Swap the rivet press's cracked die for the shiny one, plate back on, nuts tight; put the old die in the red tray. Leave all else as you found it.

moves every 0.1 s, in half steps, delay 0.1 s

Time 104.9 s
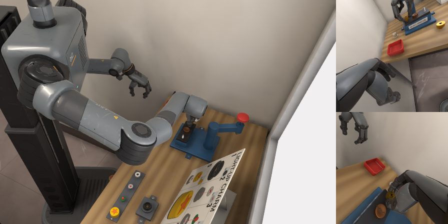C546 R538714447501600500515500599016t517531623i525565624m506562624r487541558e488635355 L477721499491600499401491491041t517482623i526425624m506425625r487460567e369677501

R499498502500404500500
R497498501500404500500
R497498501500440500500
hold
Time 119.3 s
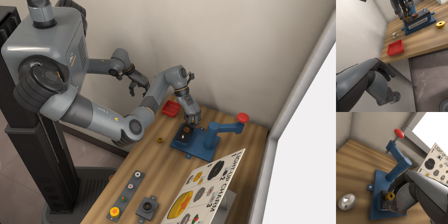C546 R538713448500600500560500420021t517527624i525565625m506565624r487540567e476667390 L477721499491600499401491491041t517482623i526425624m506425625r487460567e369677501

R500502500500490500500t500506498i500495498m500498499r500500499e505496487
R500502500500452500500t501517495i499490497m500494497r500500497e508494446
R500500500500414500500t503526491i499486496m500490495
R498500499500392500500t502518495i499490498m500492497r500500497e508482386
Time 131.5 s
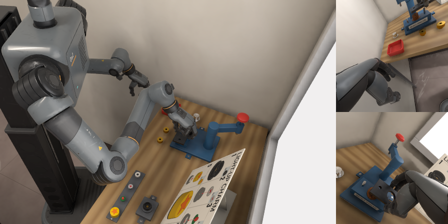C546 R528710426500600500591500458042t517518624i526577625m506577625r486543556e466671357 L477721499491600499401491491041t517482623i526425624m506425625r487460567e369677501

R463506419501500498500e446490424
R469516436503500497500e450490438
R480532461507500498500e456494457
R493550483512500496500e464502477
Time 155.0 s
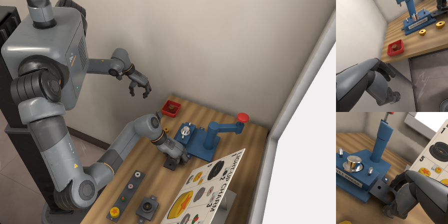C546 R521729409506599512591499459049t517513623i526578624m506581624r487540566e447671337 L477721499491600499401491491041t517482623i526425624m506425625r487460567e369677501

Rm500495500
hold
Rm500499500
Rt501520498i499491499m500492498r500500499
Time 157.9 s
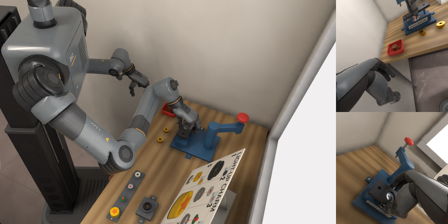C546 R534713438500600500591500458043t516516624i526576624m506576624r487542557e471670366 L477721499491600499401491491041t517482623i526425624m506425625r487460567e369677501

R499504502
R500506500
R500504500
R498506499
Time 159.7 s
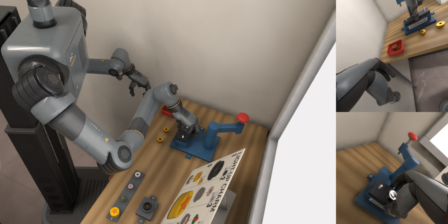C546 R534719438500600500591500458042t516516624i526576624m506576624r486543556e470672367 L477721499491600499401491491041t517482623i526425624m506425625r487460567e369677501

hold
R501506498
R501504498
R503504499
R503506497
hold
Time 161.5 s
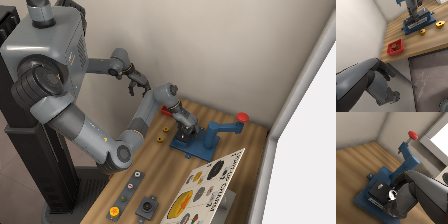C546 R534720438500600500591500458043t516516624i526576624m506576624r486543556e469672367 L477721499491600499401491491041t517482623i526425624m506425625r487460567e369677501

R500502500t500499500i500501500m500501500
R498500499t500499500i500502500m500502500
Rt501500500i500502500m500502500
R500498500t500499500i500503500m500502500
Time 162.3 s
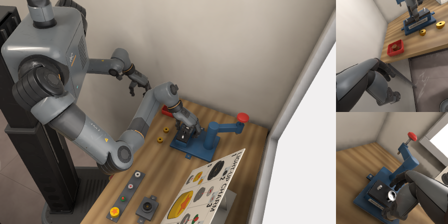C546 R534718437500600500591500458062t517507623i527586625m506585624r487541561e470672367 L477721499491600499401491491041t517482623i526425624m506425625r487460567e369677501

R488446498500486500500t500503501i500497500m500498500r500500504
R476460496498468499500r500500503
R468478493498444499500r500500502
R461492491500424500500t500501500
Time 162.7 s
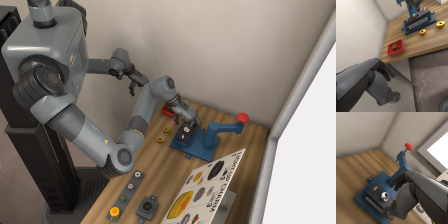C546 R531708437500600500596500473057t517509624i527583625m506584625r487540566e471669362 L477721499491600499401491491041t517482623i526425624m506425625r487460567e369677501

R455500489500414500500e477460403
R451502489500412500500e477450407
R451504489499412502500e478446418
R451508489501412503500e482440430
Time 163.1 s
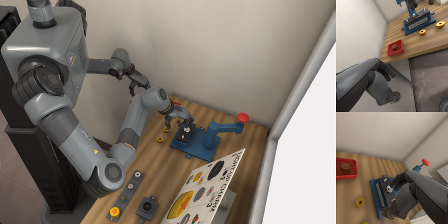C546 R521708435501600499594499535057t517510624i527583625m506584624r487540566e467661343 L477721499491600499401491491041t517482623i526425624m506425625r487460567e369677501

R453512490501412503500
R453518490502414501500
R455532489502426501500
R459542490502440501500
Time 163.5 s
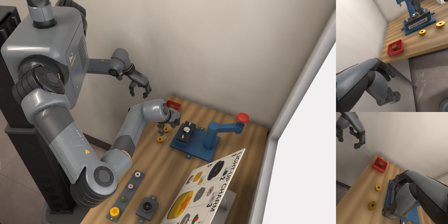C546 R511711433501600500555500584057t517510624i527583625m506584624r487540566e464648331 L477721499491600499401491491041t517482623i526425624m506425625r487460567e369677501

R471538492499458502500
R482524496499474502500
R492512499500486500500
R496504499500496500500
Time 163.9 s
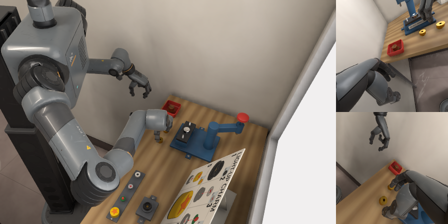C546 R505717432500600500529500596057t517510624i527583625m506584624r487540566e466643329 L477721499491600499401491491041t517482623i526425624m506425625r487460567e369677501

hold
R500500500
R502504501t500503500i500497500m500497500
R502520501t500505500i500495500m500495500
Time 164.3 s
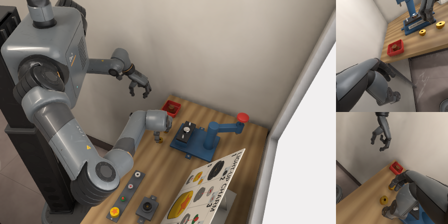C546 R505718431501600500529500596057t517510624i527583625m506584624r487540566e466642329 L477721499491600499401491491041t517482623i526425624m506425625r487460567e369677501

R503538499m500495500
R503544499t500504500i500495500m500495500
R500538500t500504500i500495500m500495500
R500526500t500504500
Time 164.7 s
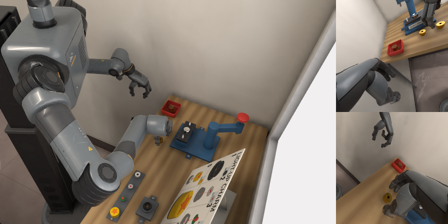C546 R506725431500600500529500596045t517515624i526577625m506577624r487540566e466646331 L477721499491600499401491491041t517482623i526425624m506425625r487460567e369677501

R500516500t499500500i500499500m500499500
Rt500510499i500495500m500495499r500500499
Rt500501500i500499500m500499500r500500501
Rt501507499i500496499m500496499r500500499
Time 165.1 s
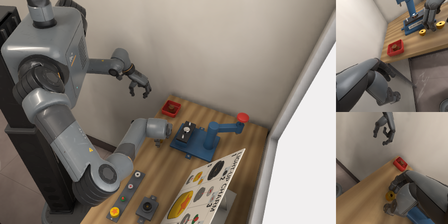C546 R506728431500600500529500596035t517521623i526573625m506573624r487540566e465648332 L477721499491600499401491491041t517482623i526425624m506425625r487460567e369677501

R500500500t500497500i500502500m500502500r500500501
Rt500501500i500498500m500498500
Rt500503501i500497501m500496501
Rm500496500
Rt500504500i500495500m500496500
Rt500505500i499494500m500495500
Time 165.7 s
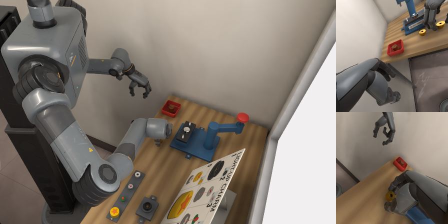C546 R506728431500600500529500596028t517524624i526570625m506569624r487540567e465648332 L477721499491600499401491491041t517482623i526425624m506425625r487460567e369677501

Rt500505500i499494500
Ri499494500m500496500
Rt500499499i500500499m500495500
R500500500499500502500t500499499m500495500
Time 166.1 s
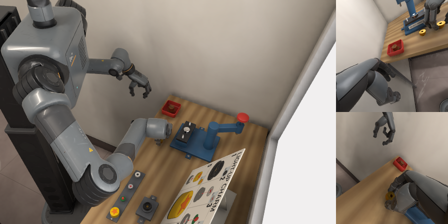C546 R506728431500600500529500596021t517527624i525565625m506565624r487540567e465648332 L477721499491600499401491491041t517482623i526425624m506425625r487460567e369677501

Rt500507499i500495499m500499500
Rt501517496i499491498m500497498r500500497
Rt501518496i499491498
R500496500t502518495i499490497m500494497r500500497
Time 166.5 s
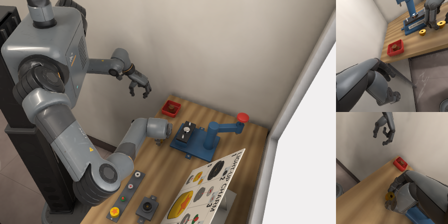C546 R505728431500600500529501596019t516527624i525564625m506563625r487540566e466648332 L477721499491600499401491491041t517482623i526425624m506425625r487460567e369677501

R500476500t503518495i499489497m500493497r500500497
R500450500r500500497
R502424501r500500497
R504412499500496500500t503519495m500492497r500500497
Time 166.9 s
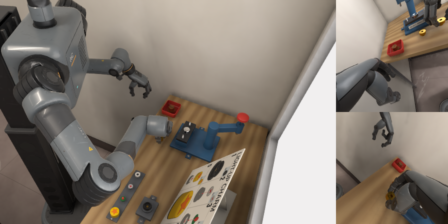C546 R506723431500600500529500596018t516529624i525563625m506563624r487540562e466645331 L477721499491600499401491491041t517482623i526425624m506425625r487460567e369677501

R516428497500474500500t503521493i499488496m500491496
R527456495500448500500t504523493i499486496m500490496r500501497
R535478496500432500500t504524492
R537488498499426502500i499486495
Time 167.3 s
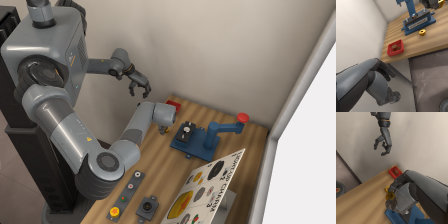C546 R509709430500600500510500599017t516529624i525563625m506563624r487541559e471632330 L477721499491600499401491491041t517482623i526425624m506425625r487460567e369677501

R537492498499418502500r500501499
R540494499500410500500
R543496498500406500500
R546498497499406502500
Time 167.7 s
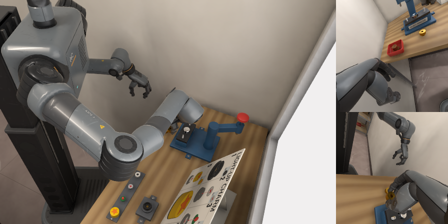C546 R515707430500600499460501592017t516529624i525563625m506563624r487542557e481632342 L477721499491600499401491491041t517482623i526425624m506425625r487460567e369677501

R546498497499408502500e548506606
R546498497500408500500e540498609
R537502496498424499500e526500594
R524512498498448499500e514504569
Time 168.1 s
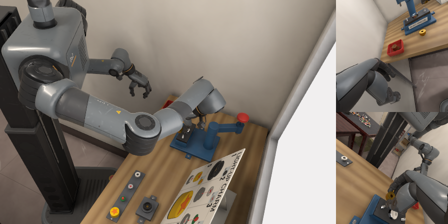C546 R526706429500600501408499539017t516529624i525563625m506563624r487542557e491633363 L477721499491600499401491491041t517482623i526425624m506425625r487460567e369677501

R511516498498472499500
R505514498
R501508498
hold
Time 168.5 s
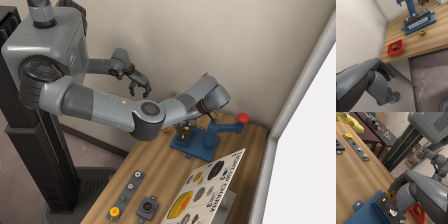C546 R530708429500600500401499514017t516529624i525563625m506562624r487542557e493634373 L477721499491600499401491491041t517482623i526425624m506425625r487460567e369677501

R500502500
hold
hold
Re498508499
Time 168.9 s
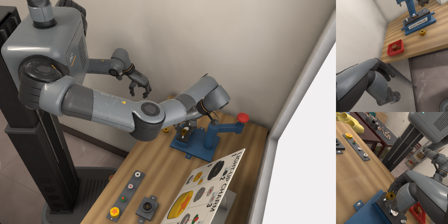C546 R530709428500600500401500515017t516529624i525563625m506562624r487542557e493635373 L477721499491600499401491491041t517482623i526425624m506425625r487460567e369677501

Re494522498
Re489534496
Rt505524492i499486495r500501499e488534498
hold
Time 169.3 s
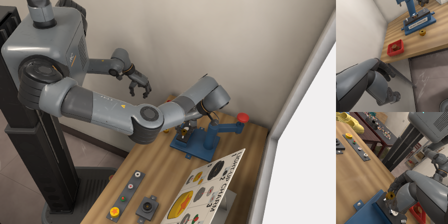C546 R530709428500600500401500515017t516529624i525563625m506562624r487542557e492639373 L477721499491600499401491491041t517482623i526425624m506425625r487460567e369677501

hold
hold
R498504499500498500500
R497510501
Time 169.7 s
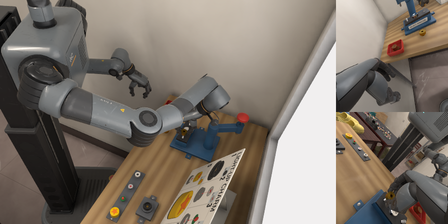C546 R530709428500600500401500515017t517529624i525563625m506562624r486543556e491641373 L477721499491600499401491491041t517482623i526425624m506425625r487460567e369677501

R497512501
R500510500
R500508500
R500506500
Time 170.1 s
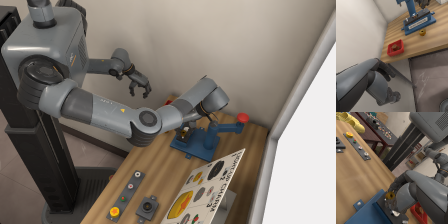C546 R529711428500600500401500514017t517529624i525563625m506562624r486543556e491642373 L477721499491600499401491491041t517482623i526425624m506425625r487460567e369677501

R500504500501500498500
hold
hold
hold
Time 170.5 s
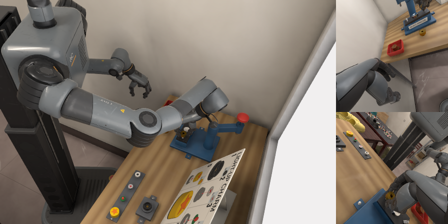C546 R529712428500600500401500514017t517529624i525563625m506562624r486543556e491643373 L477721499491600499401491491041t517482623i526425624m506425625r487460567e369677501

R500502500t504527490i499484494m500490495
R500506500i499483494
R500508500
R500508500500504500500
R500504500500522500500
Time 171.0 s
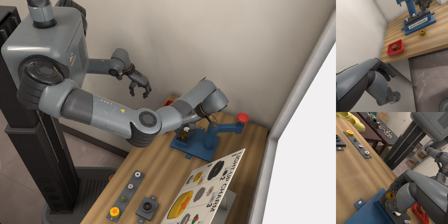C546 R529713428500600500401500514017t517529624i525563625m506562624r486543556e490643374 L477721499491600499401491491041t517482623i526425624m506425625r487460567e369677501

R501502498500546500500
R501502498500580500500
R501502498502606501500
R499502497502618501500e452516390
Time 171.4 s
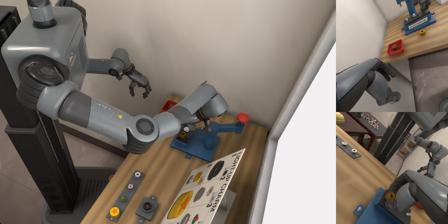C546 R529714429500600499411501546017t516529624i525563625m506562624r486543556e488645366 L477721499491600499401491491041t517482623i526425624m506425625r487460567e369677501

R499502497502620501500
R499502497502616501500
R499502497501610498500
R497502497501602498500e440524443
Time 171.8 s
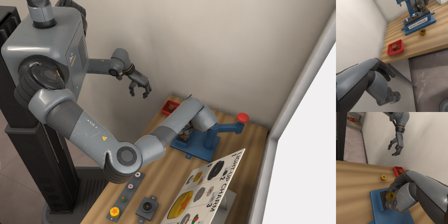C546 R529714428500600499477501597016t516529623i525563625m506562624r486543556e477648345 L477721499491600499401491491041t517482623i526425624m506425625r487460567e369677501

R497502497503598499500
R496502499502598501500e438558483
R496502499500604500500
R496502501500610500500
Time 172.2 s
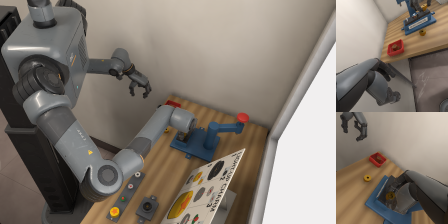C546 R529714428499600500548501588016t516530623i525563625m506563624r486543556e465655336 L477721499491600499401491491041t517482623i526425624m506425625r487460567e369677501

R497502501501614498500
R498502499501618498500t507526491m500489496
R498502499498622499500
R498502499498624499500e501558613
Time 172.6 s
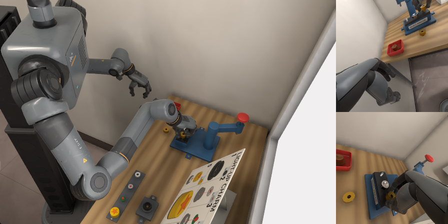C546 R529714428500600501597500524016t516529623i525563625m506563624r486543556e455673347 L477721499491600499401491491041t517482623i526425624m506425625r487460567e369677501

R499502502498622499500
R499502502497612501500
R497502501499572502500
R497502501498528499500
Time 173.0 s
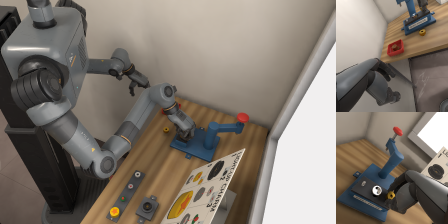C546 R529714428500600501581500441016t518529624i525563625m506562624r486543556e456683371 L477721499491600499401491491041t517482623i526425624m506425625r487460567e369677501

hold
hold
R500498500499500502500t502520493i499486495m500493497
R499494502t500507498i500495499m500498499
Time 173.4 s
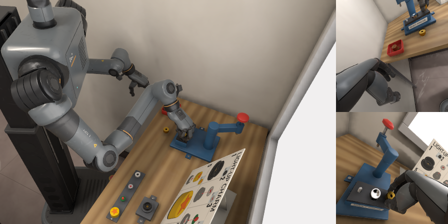C546 R529714428501600500573499431016t518529624i525563625m506562624r486543556e456683375 L477721499491600499401491491041t517482623i526425624m506425625r487460567e369677501

R499492502t500499500i500501500m500501500
R497488501500496500500i500501500m500501500
R498488499500478500500t501499500i500502500m500501500e504492472
R498492499500454500500t500498500i500502500m500501500e500490445
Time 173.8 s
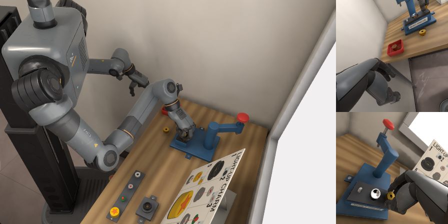C546 R529713428500600500573500432021t518527624i525565625m506564625r486543556e456683375 L477721499491600499401491491041t517482623i526425624m506425625r487460567e369677501

R501496498500420500500t500494499i500505499m500505499r500499502e494484413
R499500497500394500500t499495500m500507500r500499505
R499500497500382500500t499497500r500499505e492454383
R498500499500380500500i500501500m500502500r500499505
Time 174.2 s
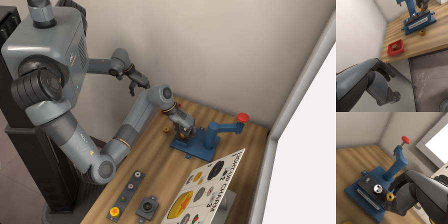C546 R529712429500600499598500480029t518523623i526570625m506569624r487542558e456680359 L477721499491600499401491491041t517482623i526425624m506425625r487460567e369677501

R500500500502380501500t499501500r500499505
R501500498502380501500r500499505
R503498499502388501500
R503498497502396501500
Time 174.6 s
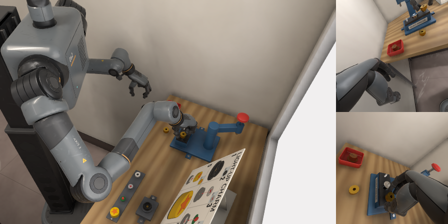C546 R529712428500600499578501563031t517523624i526571625m506571624r487541565e459665339 L477721499491600499401491491041t517482623i526425624m506425625r487460567e369677501

R503498497502400501500
R505498498500400500500
R504498499500398500500
R501498503501390503500
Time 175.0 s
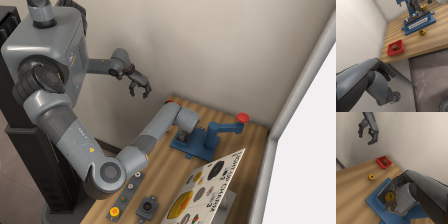C546 R529712428501600499513501599031t517523624i526571625m506571624r487541566e470650338 L477721499491600499401491491041t517482623i526425624m506425625r487460567e369677501

R501498503501382503500
R501498504499378502500
R501500504497378501500
R499504502497378501500
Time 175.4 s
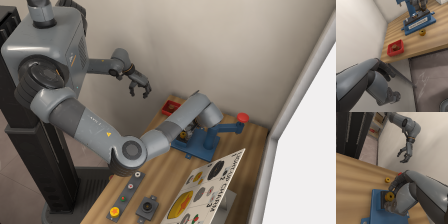C546 R529712428501600500435500576031t517523624i526571625m506571624r487541566e483647355 L477721499491600499401491491041t517482623i526425624m506425625r487460567e369677501

R499506502497394501500
R500502500497438501500
hold
hold
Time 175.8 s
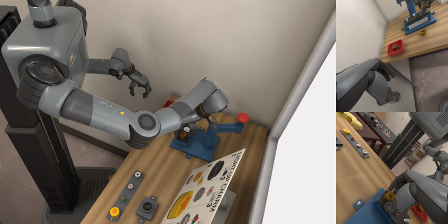C546 R529713429500600501401500517031t517523624i526571625m506571624r487541566e490645373 L477721499491600499401491491041t517482623i526425624m506425625r487460567e369677501

hold
hold
R499502502t500501500i500499500
R499504502t500505500i500496500m500496500
